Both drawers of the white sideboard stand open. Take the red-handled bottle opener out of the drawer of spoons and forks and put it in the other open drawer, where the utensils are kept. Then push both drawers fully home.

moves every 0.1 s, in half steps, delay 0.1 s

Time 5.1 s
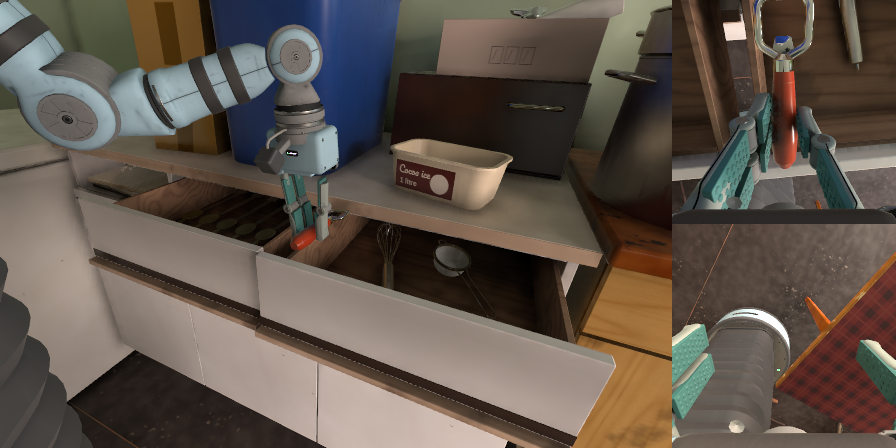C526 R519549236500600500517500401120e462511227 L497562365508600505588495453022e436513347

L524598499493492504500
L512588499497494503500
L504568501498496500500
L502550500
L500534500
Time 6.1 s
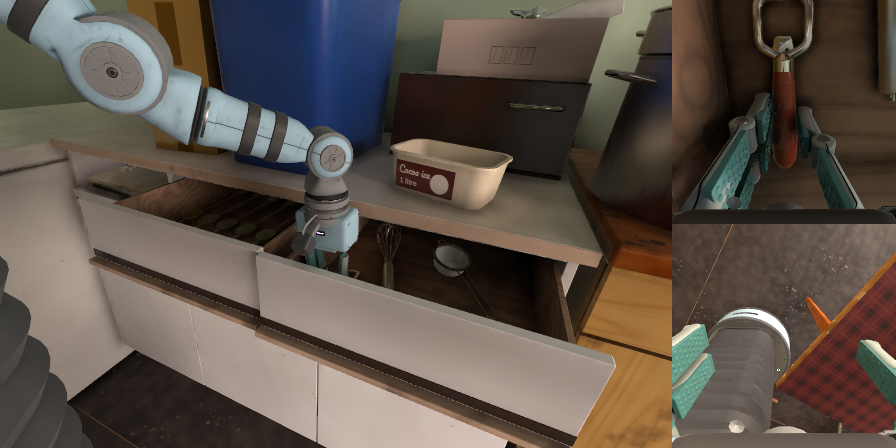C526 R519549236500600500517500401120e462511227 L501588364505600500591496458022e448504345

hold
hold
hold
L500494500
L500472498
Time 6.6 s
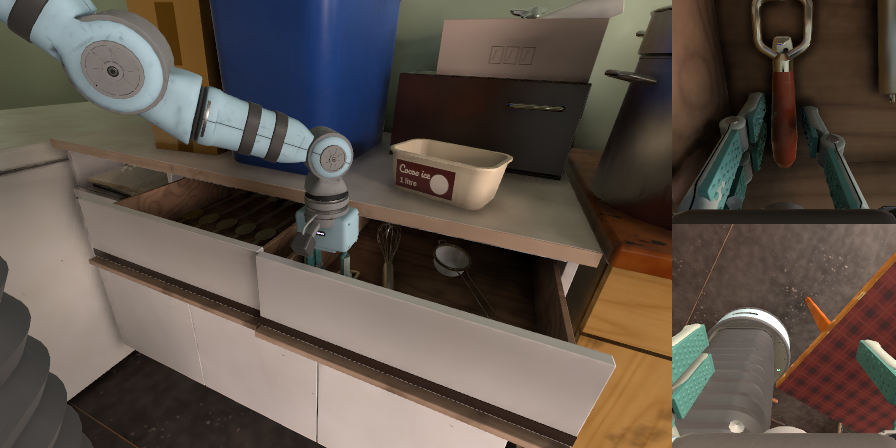C526 R519550236500600500517500401120e462511227 L501588364505600500591496458033e448504345

L497446495502500500500
L493420485508500498500
L483404479512500499467
L467402479514500499500
L451408480516502498500
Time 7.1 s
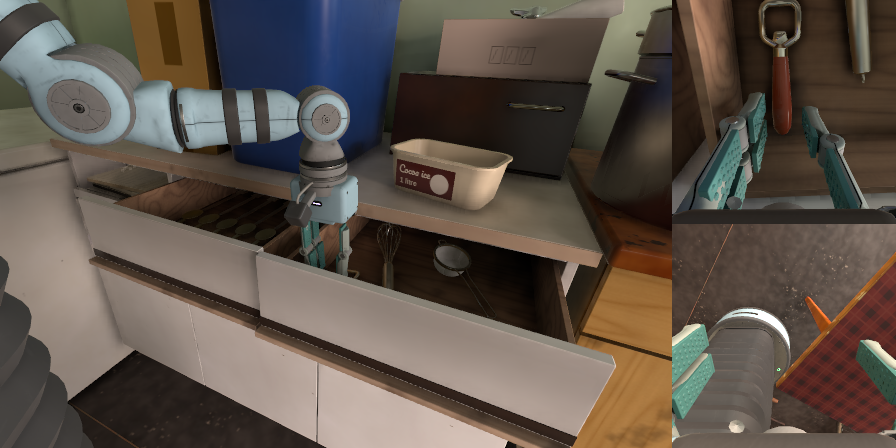C526 R519550236500600500517500401120e462511227 L499569361507600507590497457027e436515342

L430430481518502496500
L413452478518500496500
L402478475520500496500
L398500474520500496500
L396520474520500496500
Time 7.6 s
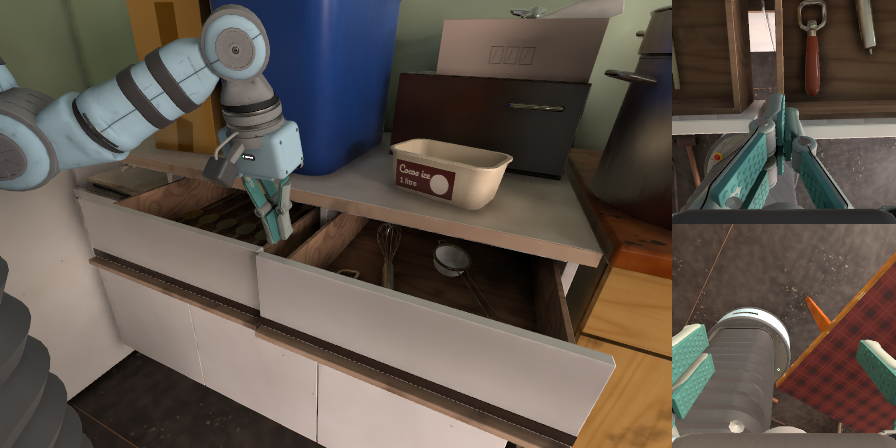C526 R519550236500600500517500401120e462511227 L481555356513597522590498456000e419523336

L397536480520500496500
L404550491517500494500
L410560502515500493500
L418568510515500493500
L432568517513502493500
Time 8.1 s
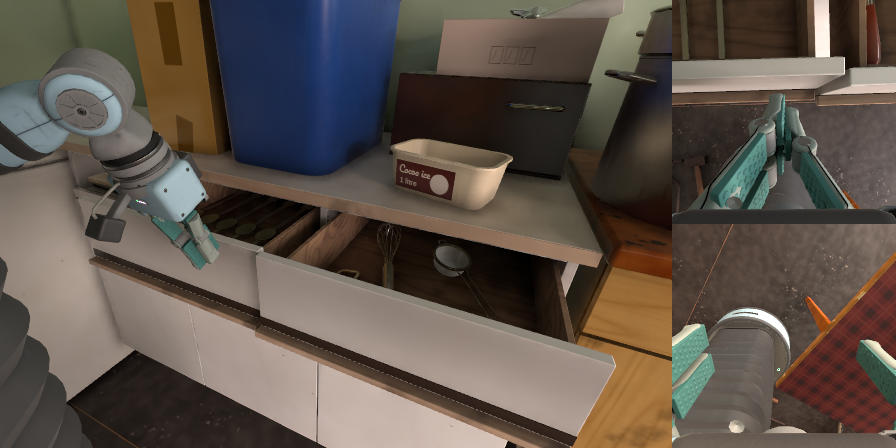C526 R519550236500600500517500401120e462511227 L454566352521590538589498455000e381525321

L457552526511502493500
L484532536509500496500
L507516548507500496500
L523506558505500497500
L533500573507500496500
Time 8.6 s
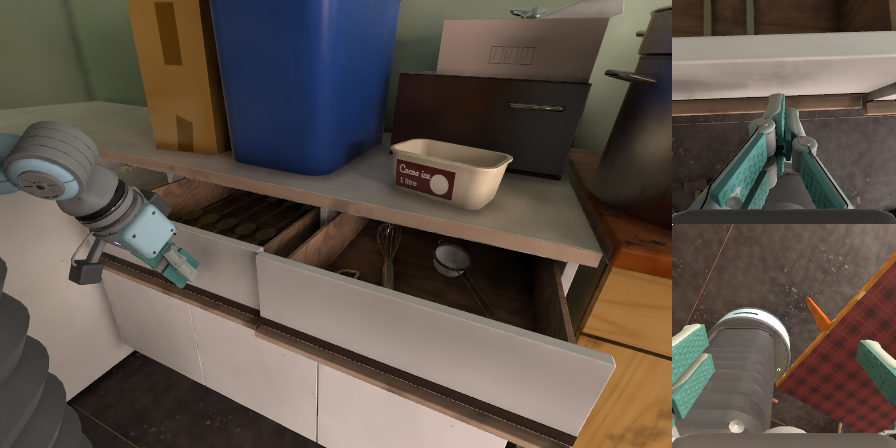C526 R519549236500600500517500401120e462511227 L447576360525586545589498454000e373523327

L543498591509500496500
L547498602511500495500
L550498606511500495500
L550498604511500495500
L547498600511500495500
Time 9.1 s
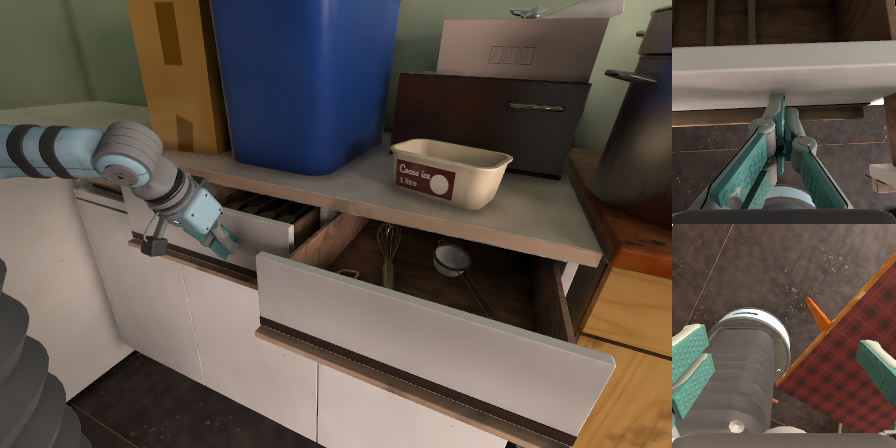C526 R519549236500600500517500401120e462511227 L459577386528581551589499454000e385521350

L540496585511500495500
L535496572509500496500
L526496554507500496500
L519498539
L509498521
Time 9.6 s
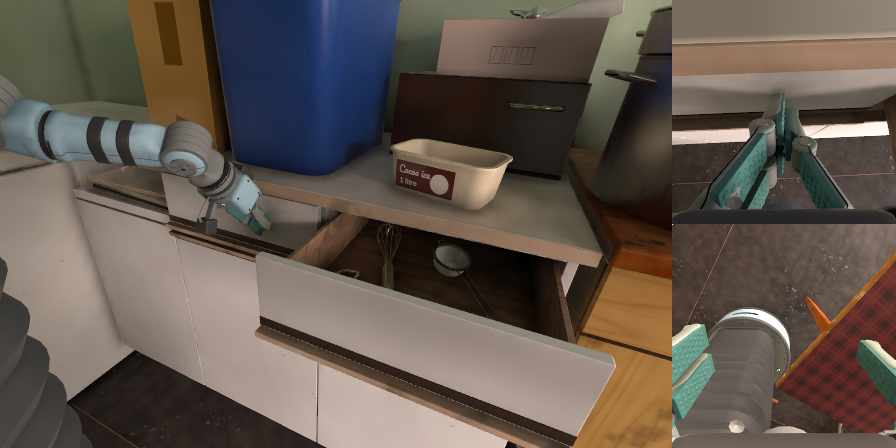C526 R519549236500600500517500401120e462511227 L467577404530577556589499454000e393519358

L508498519504500499500
hold
hold
L497498495502502500500
R501500504 L487498470500502500500
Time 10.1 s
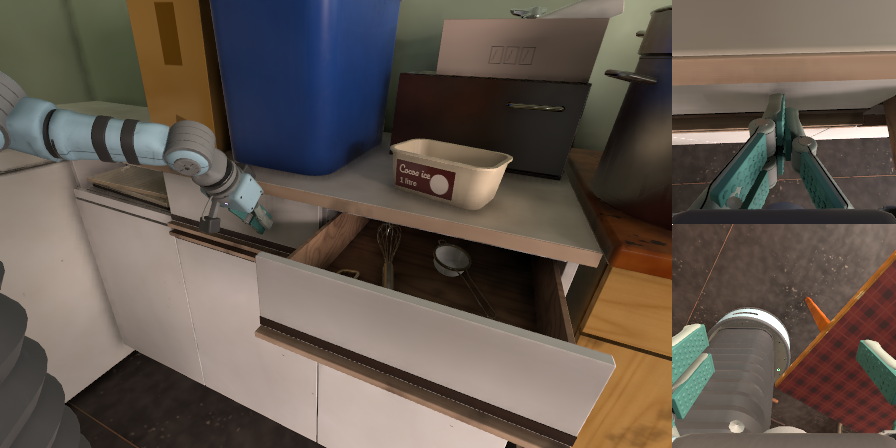C526 R519549236500600500517500401120e462511227 L468577404530577556589499454000e393519358

L481504441494504501500
L483502424492506502500
L487498407490510500500
L492498393488516501500
L497500388486518501500
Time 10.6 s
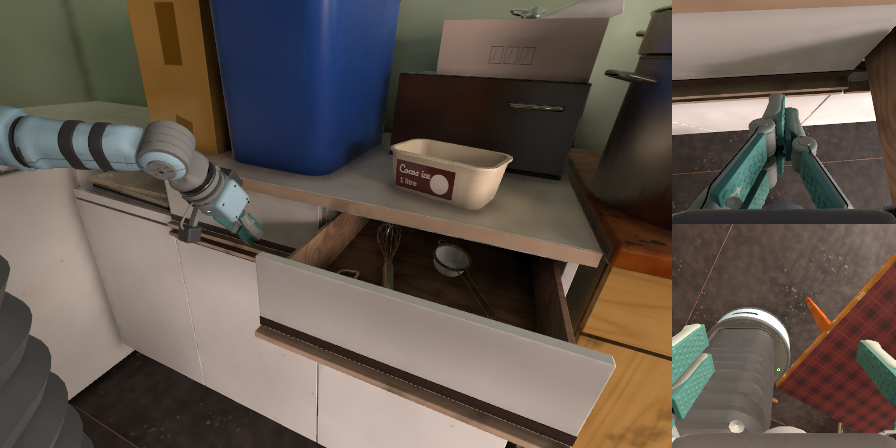C526 R519550236500600500517500401120e462511227 L465576386533580550586496449000e386522348

L499502387484518500500
L499500385484518500500
L503498387484520500500
L512498389484520500500
L525498390483520498500
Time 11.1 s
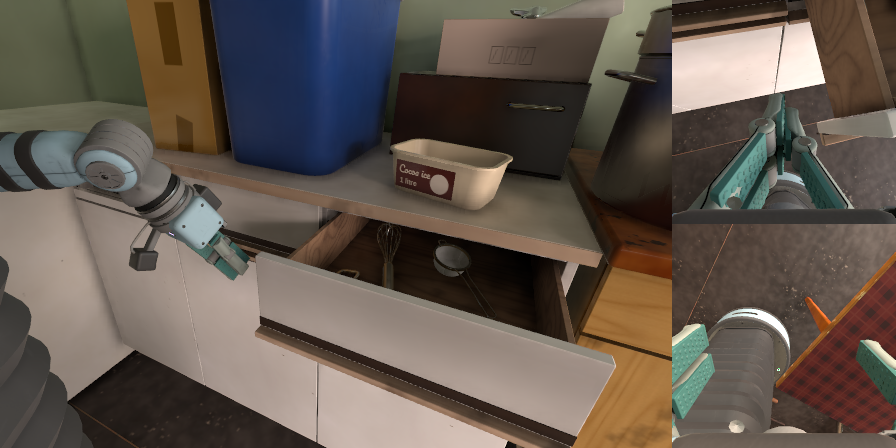C526 R519550236500600500517500401120e462511227 L465576358540585534576489436000e383525328

L545498400483520498500
L563498416485522497500
L571498435485520497500
L570498456489516496500
L555498490
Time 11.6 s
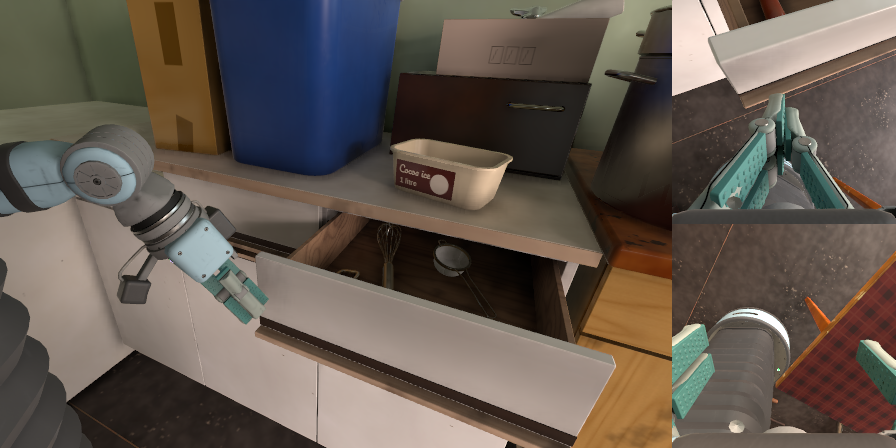C526 R519550236500600500517500401120e462511227 L480575337546587516564480426000e396527316

L541496519500502498500
L532498544506496499500
L532498562510492498500
L538500580512490497500
L546498594514488497500
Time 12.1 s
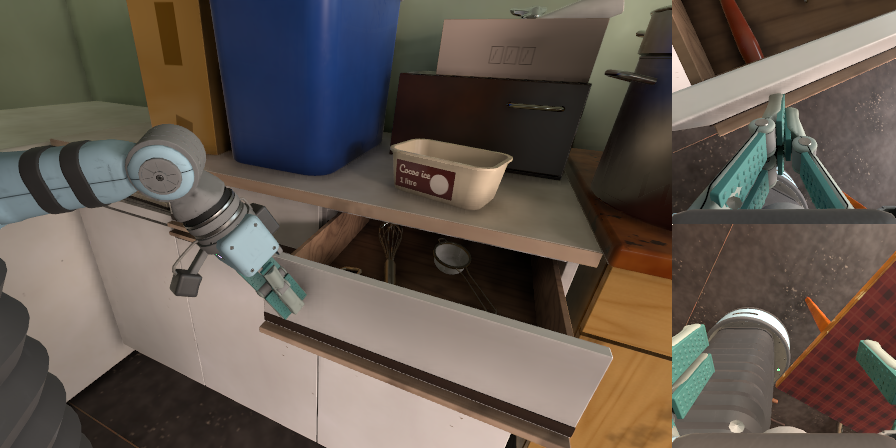C526 R518549236500600500517500401120e462511227 L490575346547586520565482427000e405527326

L547498600516486498500
L547498602516486498500
L547498600516486498500
L544498597516486498500
L540498585514488499500
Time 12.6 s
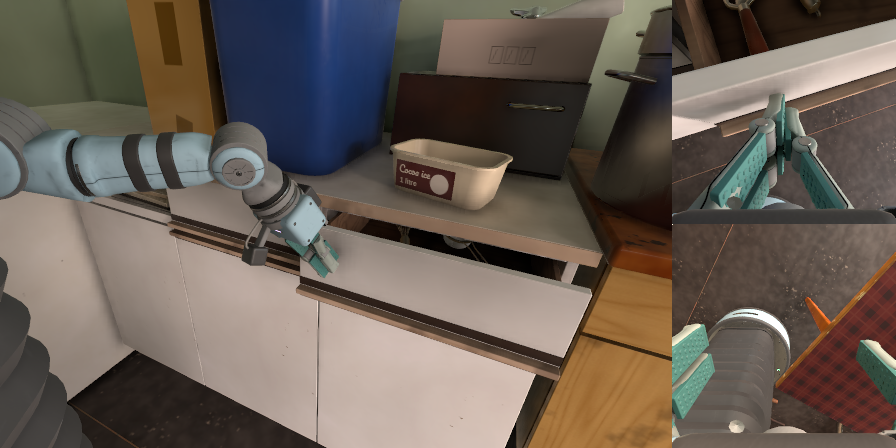C526 R519549236500600500517500401120e462511227 L503575372544582537574490433000e421522339

L531498567512490497500
L524498550508492498500
L517498537506496499500
L509498521504498499500
hold
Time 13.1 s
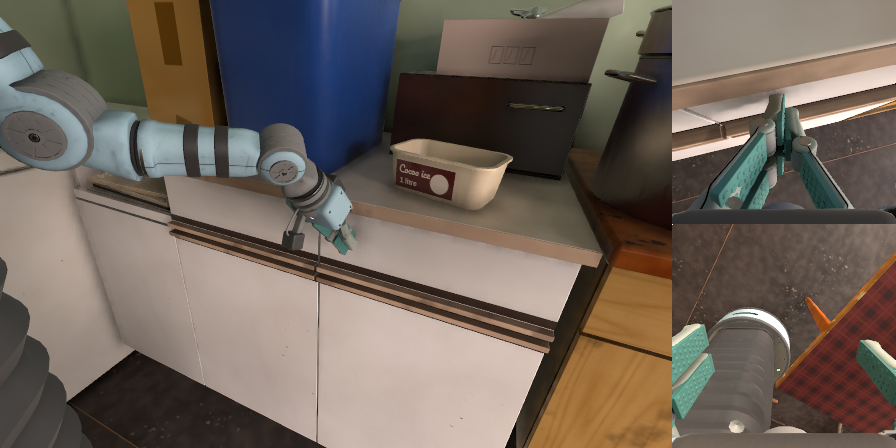C526 R518549236500600500517500401120e462511227 L509575384542579545578494438000e429518343

hold
R502500508
R501498506
L506498517
R501500506 L500498502502502498500
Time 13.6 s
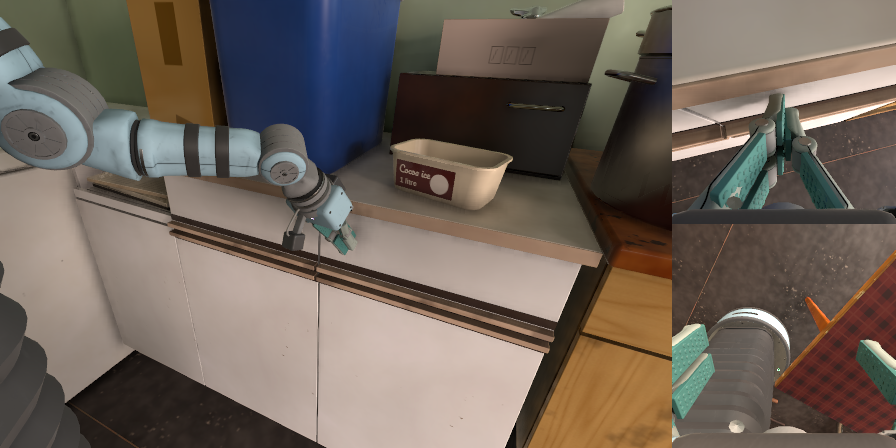C526 R519549236500600500517500401120e462511227 L509575384541579545578494438000e429518343

L492498483498504498540
L478500458494508499540
L465502434492510500540
L462500422490510500540
L466500423490510500540
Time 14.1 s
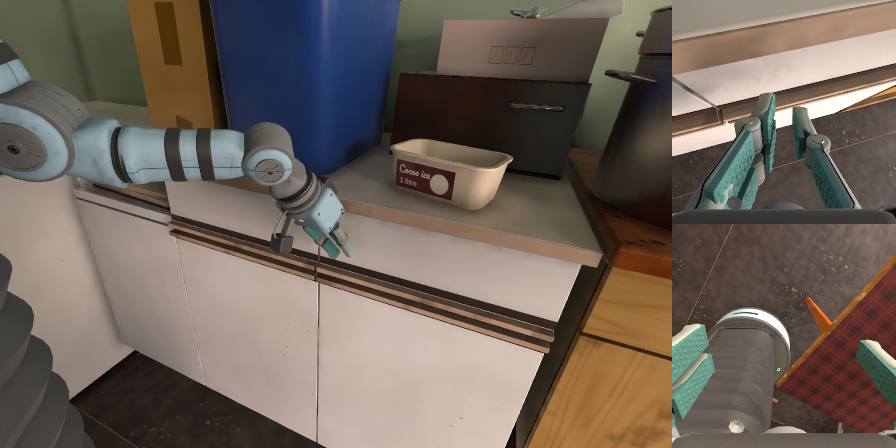C526 R519549237500600500517500401120e462511227 L504575376544580539575491434034e419523339

L474502438492508502540
L480504457494506501540
R503500503 L487504478494504501540
L494502493496502501523
L498500498
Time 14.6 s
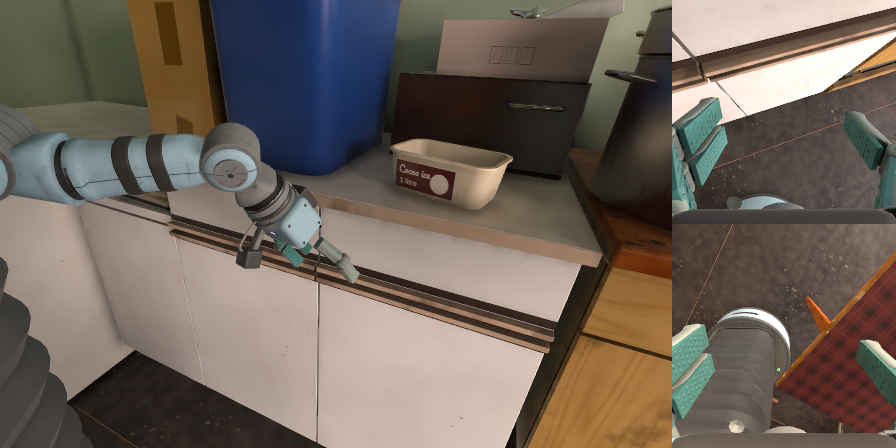C526 R519550236500600500517500401120e462511227 L499575364546583532571488431118e414525334

hold
hold
hold
hold
L500500500
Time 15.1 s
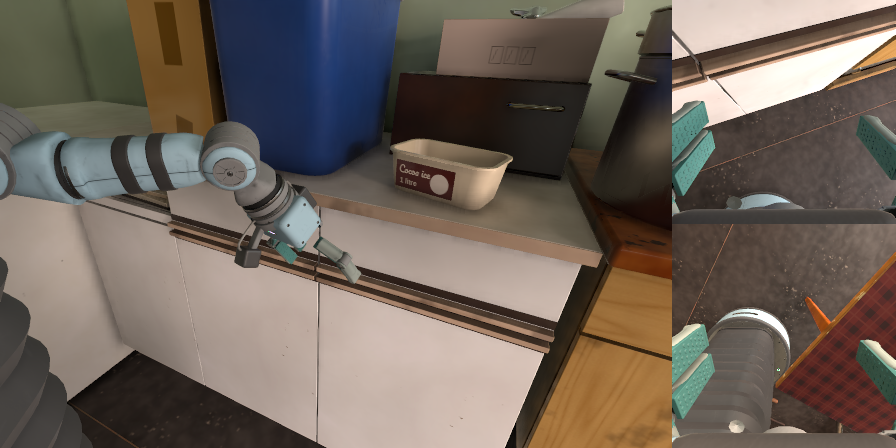C526 R519550236500600500517500401120e462511227 L499575364546583532571488431120e414525334

hold
hold
hold
hold
hold
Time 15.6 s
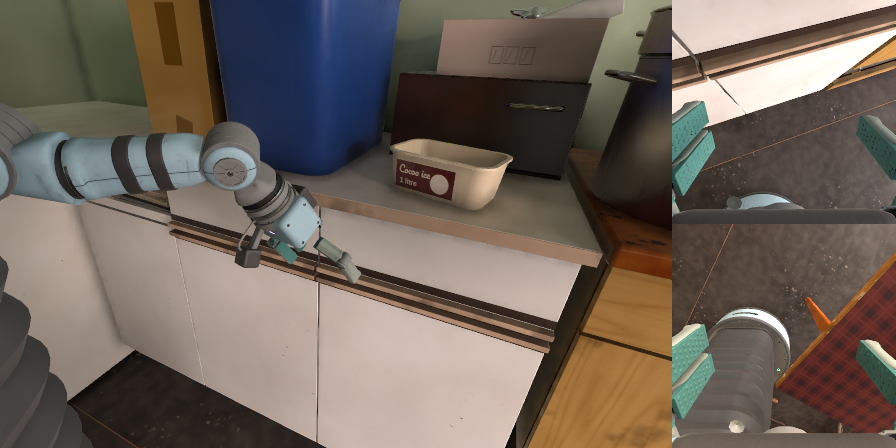C526 R519550236500600500517500401120e462511227 L499575364546583532571488431120e414525334

done
